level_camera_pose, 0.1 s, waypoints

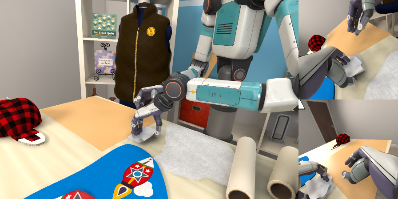R -12 276 702, -28 60 -75, -96 -10 28, 20, tips 15 30 122, 21 65 123, 4 66 123, -13 65 120, -28 68 108. L 12 326 582, 2 100 1, 87 -2 -49, 49, tips 15 -15 122, 21 -80 123, 4 -79 123, -12 -78 120, -28 -82 106. Camera 1122, 2 32 95, 100 -6 0
R497569426472560425404490528020t500500500i500500500m500500500r500500500l500500500 L503582396502600501587498451049t500500500i500500500m500500500r500500500l500500500

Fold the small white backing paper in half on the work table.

R497569426472560425404490528021t500499500i499501500l500499500 L504582395502600501587498451041t500496500i500505500m500504500r500503500l501504501
